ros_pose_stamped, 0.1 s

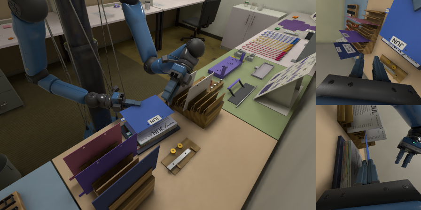R 399 2 96, 76 66 -2, 2 1 100, 4. L 557 18 239, 13 -78 -61, -10 60 -79, 26. Base. Camera 869 -364 656, -50 53 -68, 70 72 5
right_pose: {position: {x: 0.3989, y: 0.0016, z: 0.0964}, orientation: {x: 0.297, y: 0.649, z: 0.638, w: 0.290}}
right_gripper: {position: 0.0045}
left_pose: {position: {x: 0.5574, y: 0.0180, z: 0.2390}, orientation: {x: -0.072, y: 0.895, z: -0.439, w: 0.037}}
left_gripper: {position: 0.0258}
base: {forward: 0.0000, left: 0.0000, turn_left: 0.000}

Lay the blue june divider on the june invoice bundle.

right_pose: {position: {x: 0.4022, y: 0.0011, z: 0.0961}, orientation: {x: 0.297, y: 0.648, z: 0.638, w: 0.290}}
right_gripper: {position: 0.0002}
left_pose: {position: {x: 0.5575, y: 0.0179, z: 0.2391}, orientation: {x: -0.072, y: 0.895, z: -0.439, w: 0.037}}
base: {forward: 0.0000, left: 0.0001, turn_left: 0.000}
